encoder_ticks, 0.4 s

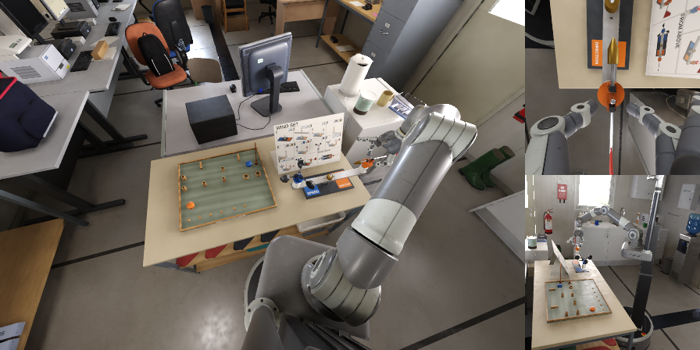R joints 23 58 -3 62 -9 74 -79, 712 -248 185, 2 15 -99, 88 47 8, 48, tips 0 -37 175, 30 124 157, 0 34 178, -30 122 160. Torso joints 870. Base. Camera 7 174 926, 52 14 -85, 25 -97 0
2305,2713,2016,2755,1948,2886,1152,48,0,-37,175,30,124,157,0,34,178,-30,122,160,870,0,0,2048

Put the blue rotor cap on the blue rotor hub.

2304,2704,2015,2756,1944,2896,1150,48,0,-37,176,30,124,157,0,34,178,-30,125,157,870,0,0,2048
